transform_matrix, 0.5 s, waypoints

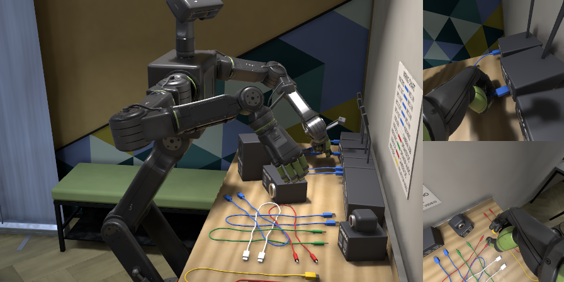R 417 -392 290, 29 46 -84, 60 -77 -22, 19, tips 15 30 125, 21 64 125, 4 64 125, -12 65 122, -27 67 109. L 531 381 23, 40 10 -91, 19 -98 -2, 0, tips 12 -50 100, 21 -40 100, 7 -45 62, -10 -43 56, -22 -42 51. Base. Camera 443 -1562 794, -20 92 -35, 98 21 0
right matrix: 0.750 0.596 0.287 0.417 0.440 -0.774 0.456 -0.392 0.494 -0.215 -0.842 0.290; gripper: 0.019; thumb: 0.015 0.030 0.125; index: 0.021 0.064 0.125; middle: 0.004 0.064 0.125; ring: -0.012 0.065 0.122; little: -0.027 0.067 0.109
left matrix: 0.900 0.186 0.395 0.531 0.160 -0.982 0.098 0.381 0.406 -0.025 -0.913 0.023; gripper: 0.000; thumb: 0.012 -0.050 0.100; index: 0.021 -0.040 0.100; middle: 0.007 -0.045 0.062; ring: -0.010 -0.043 0.056; little: -0.022 -0.042 0.051
base: 0.000 0.000 0.000

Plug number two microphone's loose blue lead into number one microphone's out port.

right matrix: 0.749 0.596 0.288 0.417 0.439 -0.773 0.457 -0.392 0.495 -0.216 -0.841 0.290; gripper: 0.020; little: -0.028 0.067 0.109
left matrix: 0.899 0.180 0.398 0.536 0.156 -0.983 0.092 0.380 0.408 -0.021 -0.913 0.028; gripper: 0.001; thumb: 0.022 -0.069 0.084; index: 0.026 -0.023 0.085; middle: 0.007 -0.045 0.063; little: -0.021 -0.041 0.051
